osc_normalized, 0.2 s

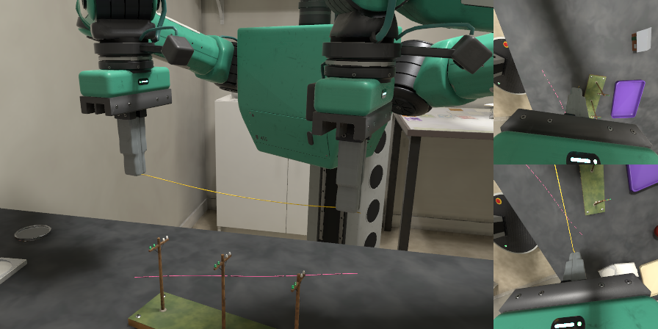R 597 150 150, -1 0 -100, 94 34 -1, 0. L 499 406 150, 0 -1 -100, 95 31 0, 0. Camera 845 626 298, -66 -70 -27, -73 68 0

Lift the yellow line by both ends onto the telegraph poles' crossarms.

[0.122, 0.152, -0.006, -0.003, -0.007, -0.020, 1.00, 0.156, 0.168, -0.005, 0.003, -0.005, 0.010, 1.00]
